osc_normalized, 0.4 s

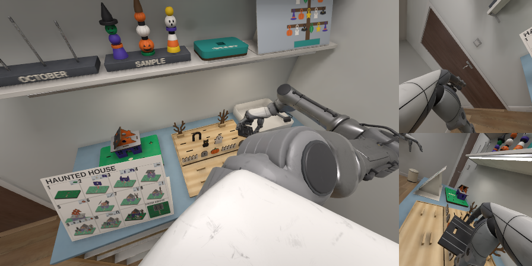R 179 -666 995, 15 21 -97, 91 34 22, 52, tips 11 5 134, 16 98 136, 7 48 68, -12 46 60. L 520 353 1043, 46 0 -89, -89 1 -46, 104, tips 9 10 133, 25 -112 135, 6 -113 135, -11 -113 131. Base. Head -58 47. Camera 93 -69 1570, 36 -58 -73, -85 -53 0

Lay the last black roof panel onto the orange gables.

[0.209, -0.036, -0.007, 0.148, 0.039, -0.422, 0.29, -0.006, -0.003, 0.001, 0.000, 0.000, 0.000, 0.000, 0.000, 0.000, 0.000, 0.000, 0.000, 0.000, 0.000, 0.000, 0.000, 0.000, 0.000, -1.00, 0.000, 0.000, 0.000, 0.000, 0.000, 0.000, 0.000, 0.000, 0.000, 0.000, 0.000, 0.000, 0.000, 0.000, 0.000, 0.000, 0.000]
